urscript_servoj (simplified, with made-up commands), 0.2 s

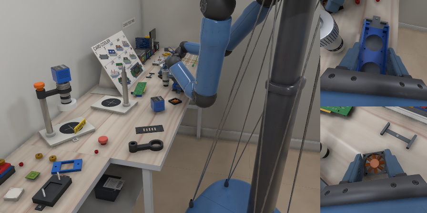R joints 13 32 53 47 -80 94, 668 -184 20, 28 67 -68, 92 -38 0, 49. L joints -29 3 101 28 -65 141, 475 -117 50, 31 -67 -67, -91 -42 0, 59. Torso joints 706. Base. Camera -420 1091 646, 59 -67 -45, -76 -65 -2
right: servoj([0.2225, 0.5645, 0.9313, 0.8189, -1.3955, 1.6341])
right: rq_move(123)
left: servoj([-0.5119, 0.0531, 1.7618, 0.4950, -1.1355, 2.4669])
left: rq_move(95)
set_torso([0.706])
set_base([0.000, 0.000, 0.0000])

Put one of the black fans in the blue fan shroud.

right: rq_move(138)
left: servoj([-0.5430, 0.0986, 1.6967, 0.4787, -1.1028, 2.4861])
left: rq_move(111)
set_base([0.000, 0.000, 0.0001])
